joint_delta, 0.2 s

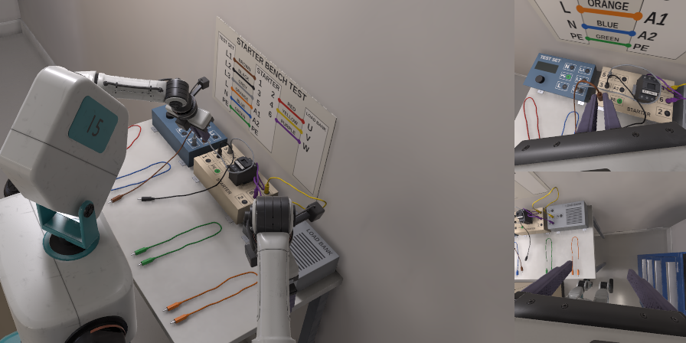R joints 134 55 -88 106 -58 103 -112, 384 -217 404, 22 17 -96, -13 -97 -20, 128. L joints 118 63 -120 93 77 -68 59, 583 450 188, 44 22 -87, 45 -89 0, 13. Torso joints 393. Base. Camera -58 -731 1309, 43 59 -68, 85 -51 10

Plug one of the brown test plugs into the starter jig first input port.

L453513477570346555647487 B500500500
